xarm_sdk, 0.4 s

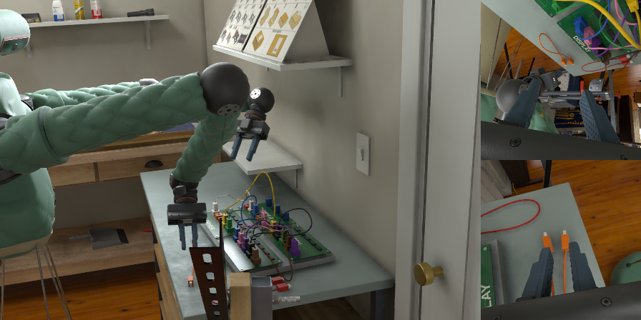R 528 -164 97, -14 -72 -68, -99 13 7, 21. L 759 38 274, -51 -44 -74, 64 -77 1, 49. Base. Camera 262 -1561 745, 28 92 -28, 95 -31 -5
right.set_servo_cartesian([528.5, -164.4, 96.9, 174.5, -46.6, -93.5])
right.set_gripper_position(161)
left.set_servo_cartesian([758.8, 38.3, 274.5, 179.1, 42.7, 39.4])
left.set_gripper_position(377)
base.move(0.0, 0.0, 0.0)

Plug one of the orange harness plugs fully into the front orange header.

right.set_servo_cartesian([519.9, -180.1, 56.4, 179.6, -51.4, -102.3])
left.set_servo_cartesian([758.3, 38.3, 275.2, 179.0, 42.7, 39.3])
